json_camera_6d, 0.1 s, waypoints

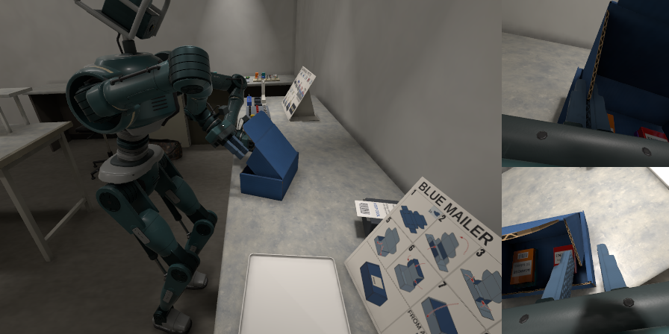R -29 -47 898, 73 68 7, -34 45 -83, 30. L 90 -89 1095, 95 22 -22, -29 40 -87, 2. Base. Camera 551, -4 -88 -47
{"right": {"position": [-0.029, -0.047, 0.898], "rotation": [0.593, -0.584, -0.554, -0.336, 0.446, -0.829], "gripper": 0.030}, "left": {"position": [0.090, -0.089, 1.095], "rotation": [0.107, -0.889, -0.446, -0.295, 0.400, -0.868], "gripper": 0.002}, "base": [0.000, 0.000, 0.000]}

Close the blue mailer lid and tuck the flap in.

{"right": {"position": [-0.036, -0.050, 0.870], "rotation": [0.672, -0.612, -0.418, -0.226, 0.369, -0.902], "gripper": 0.033}, "left": {"position": [0.092, -0.087, 1.097], "rotation": [0.127, -0.879, -0.460, -0.286, 0.411, -0.865], "gripper": 0.000}, "base": [0.000, 0.000, 0.000]}
